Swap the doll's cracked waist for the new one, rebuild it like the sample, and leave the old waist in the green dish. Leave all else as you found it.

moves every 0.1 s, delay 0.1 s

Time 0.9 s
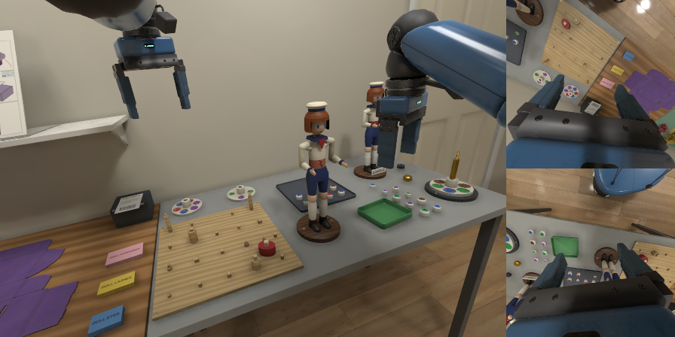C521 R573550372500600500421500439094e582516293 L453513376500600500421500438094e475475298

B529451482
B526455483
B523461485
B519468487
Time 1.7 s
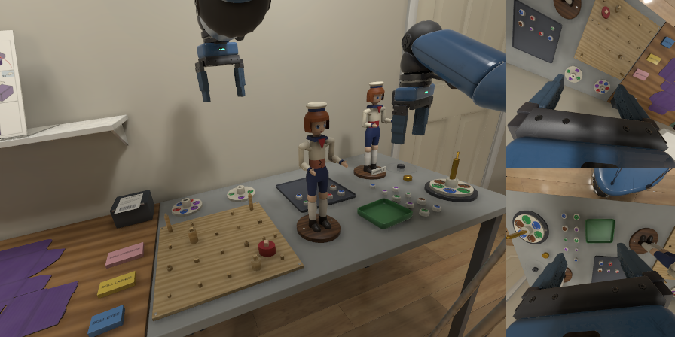C521 R597551403500600499417499445094e601516326 L478513416500600499417499445094e495475340

hold
hold
R501501502
hold
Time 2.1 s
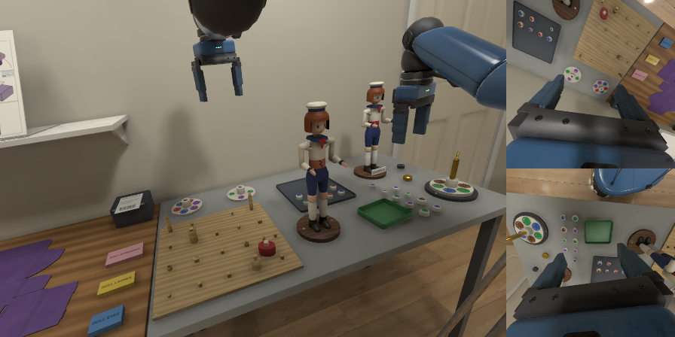C521 R596550401500600500417500445094e601516325 L477513414500600500417500445094e494475339

hold
L500499499
hold
hold
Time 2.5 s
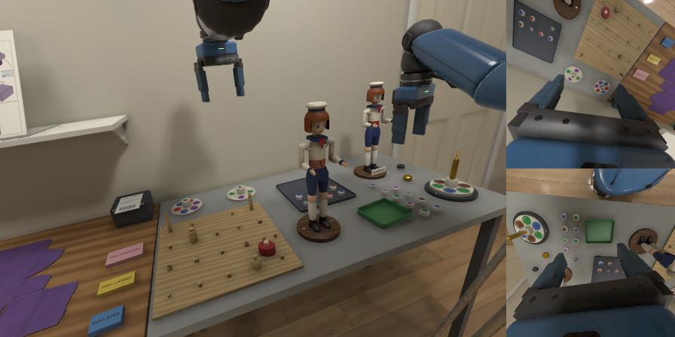C521 R596550402500600500417500445094e601516326 L478513415500600500417500445094e495475340

R497499501500498501460 L501501499500499499466
R494500504501496501460 L504504500499497497500
R489500508501493502460 L507508499499494494500
R484500510501489504464 L508510498499492491500
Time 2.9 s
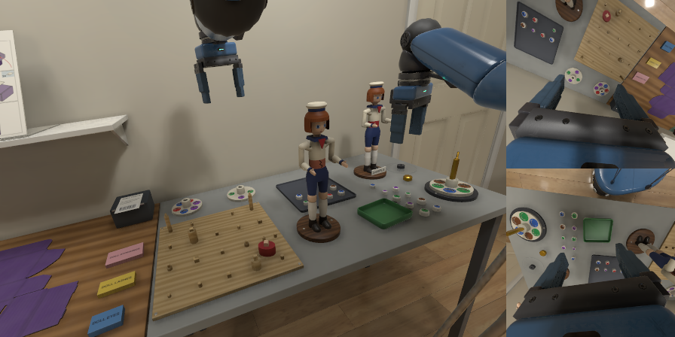C521 R593550403498600501420499440075e601516327 L479515414505600499419504441077e494475339

R479499512502486505500 L510512496498490489500
R475498513503484506500 L512514494497489487500
R473498514503483506500 L513515493497488486500
R474498515503483506500 L513514493497488487500
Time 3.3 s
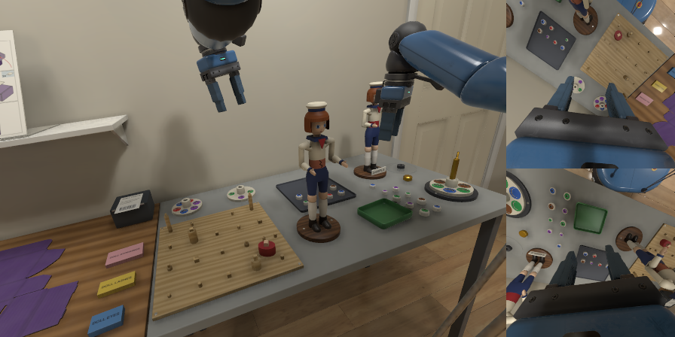C521 R584550408491600502434495425053e601516331 L484520413521598498430514430060e492476338

R474498515502483506500 L513513493497489487500
R474498515502483506500 L513512492496489486500
R473498515502483506500 L512511491496489486500
R473498515502483506500 L513511489496489486500
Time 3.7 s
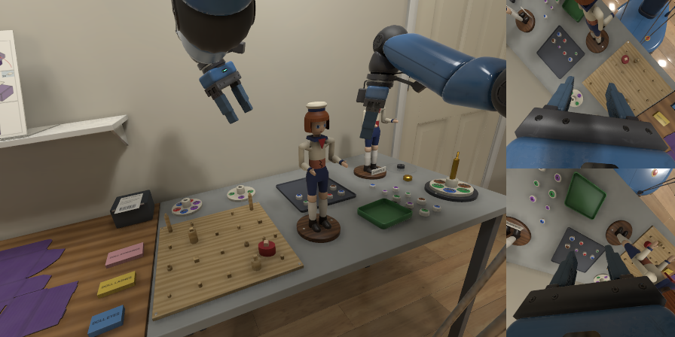C521 R572549414481598501457493410053e599515338 L489526410541591499448523418060e490480335

R473498514502483506500 L513511488495489486500
R473497513503483506500 L512509487495489487500
R474497511503483507500 L513509487494490487500
R475498510502483507500 L513509486494490486500
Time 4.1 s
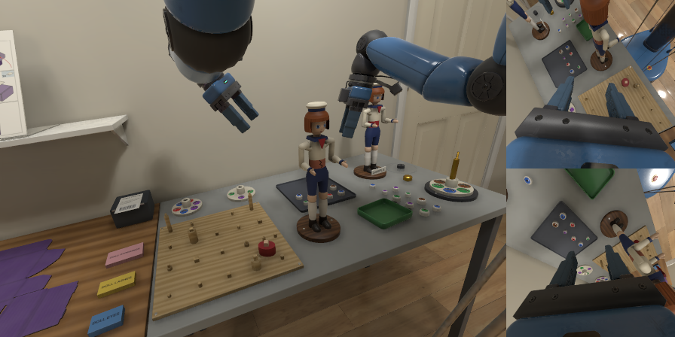C521 R560548420472596498483493402053e596513346 L495530404559581502468526409060e488486329

R475499509502484506500 L512508486495490486500
R475498508503484506500 L512508487495490486500
R476498506503484506500 L511508487494489486500
R477498504502484506500 L511509487494489486500
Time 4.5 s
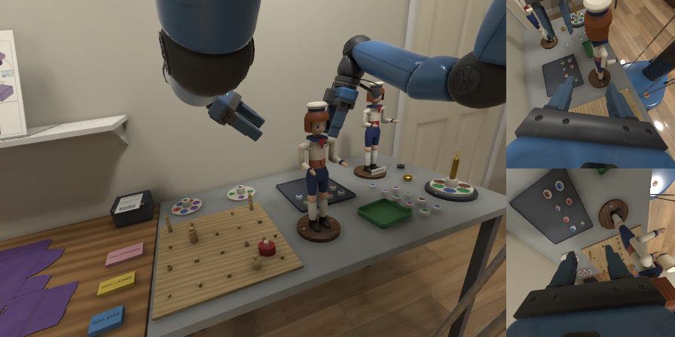C521 R547548424463593492512496401053e592511354 L501535398576564508491522403060e488494320

R481498503502486505500 L511509487495490486500
R486499502502490504500 L511508487495490486500
R490499501501493503500 L511508488495490487500
R494499500500495502500 L511508488495490487500
